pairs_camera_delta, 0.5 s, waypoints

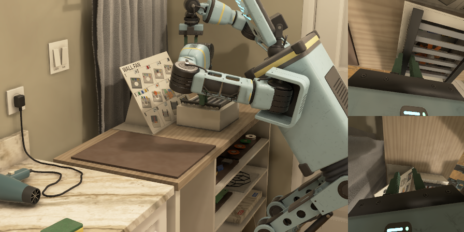R 79 -311 2607, -1 96 29, 99 4 -10, 32. L 122 -62 2299, 1 96 29, 47 -26 84, 19. Base. Camera 706, 0 -96 -28

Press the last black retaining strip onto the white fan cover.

R: position x=+0 y=+0 z=+0 | L: position x=+0 y=+10 z=+2 rotation rx=-0.1 ry=+0.0 rz=-0.1 grip=-19 | base forward=+0 left=+0 turn_left=+0.0
